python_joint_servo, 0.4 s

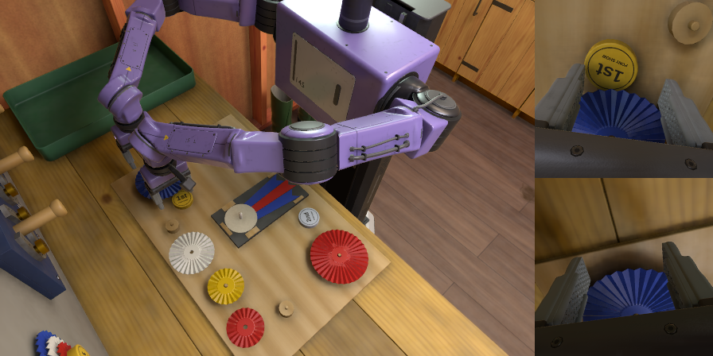R joints 98 51 75 100 64 96 109, 515 -226 45, 0 0 -100, -100 1 0, 71. L joints 106 -4 61 68 -38 -83 -3, 516 -73 43, 0 0 -100, 100 0 0, 72. Torso joints 713. Base. Camera 637 465 836, -35 -45 -82, -79 61 0
right.servo_j([1.704, 0.893, 1.311, 1.752, 1.119, 1.678, 1.911])
right.gripper.move(0.071)
left.servo_j([1.854, -0.071, 1.067, 1.195, -0.669, -1.444, -0.053])
left.gripper.move(0.072)
torso.move(0.713)
base.move(0.000, 0.000, 0.000)

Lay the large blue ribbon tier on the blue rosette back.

right.servo_j([1.682, 0.878, 1.309, 1.746, 1.114, 1.655, 1.932])
right.gripper.move(0.067)
left.servo_j([1.837, -0.096, 1.053, 1.173, -0.680, -1.431, -0.054])
left.gripper.move(0.066)
